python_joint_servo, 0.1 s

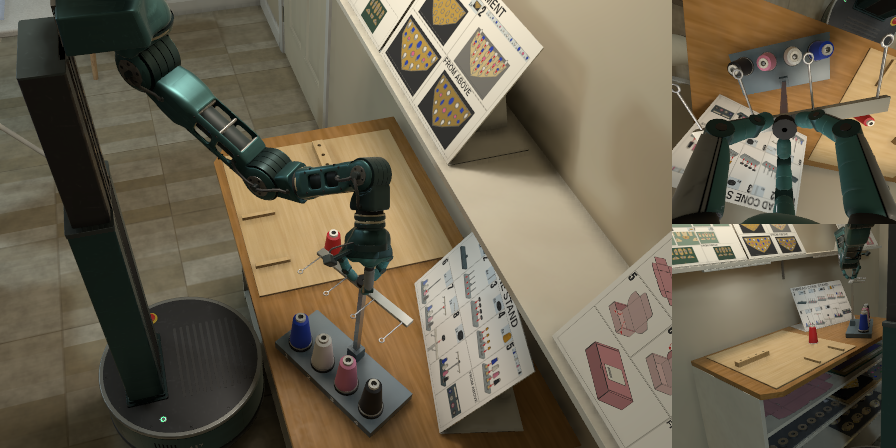R joints 47 55 70 -32 -98 -137, 427 -459 325, 0 0 -100, 22 97 0, 31, tips 0 -23 152, 21 12 152, -21 12 153. Torso joints 770. Base. Camera 90 -1262 1440, 21 64 -74, 96 -28 4
arm.servo_j([0.823, 0.952, 1.228, -0.566, -1.715, -2.387])
arm.gripper.move(0.031)
arm.move_thumb(0.000, -0.023, 0.152)
arm.move_index(0.021, 0.012, 0.152)
arm.move_middle(-0.021, 0.012, 0.153)
torso.move(0.770)
base.move(0.000, 0.000, 0.000)

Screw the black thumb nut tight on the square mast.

arm.servo_j([0.870, 0.889, 1.368, -0.295, -1.617, -2.784])
arm.move_thumb(0.000, -0.024, 0.152)
arm.move_index(0.021, 0.012, 0.151)
arm.move_middle(-0.020, 0.012, 0.153)
